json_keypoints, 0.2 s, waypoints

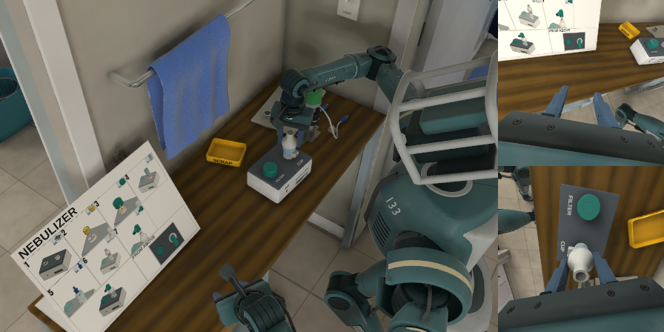R 397 -291 135, -1 0 -100, 100 -6 -1, 45. L 424 241 173, 48 -52 -70, -73 -68 1, 48. Base. Camera 246 782 1196, 17 -66 -74, -97 -25 1
{"right": {"points": [398.0, -291.1, 255.4, 365.1, -289.5, 135.5, 429.5, -293.3, 135.2]}, "left": {"points": [366.5, 303.9, 257.3, 399.7, 218.1, 173.2, 449.0, 264.4, 172.6]}, "base": [0.0, 0.0, 0.000]}

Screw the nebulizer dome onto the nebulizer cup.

{"right": {"points": [397.8, -291.4, 255.4, 378.1, -269.0, 135.2, 416.8, -315.6, 135.5]}, "left": {"points": [365.2, 302.0, 257.5, 399.5, 217.1, 172.8, 448.4, 263.9, 172.8]}, "base": [-0.1, 0.6, 0.001]}
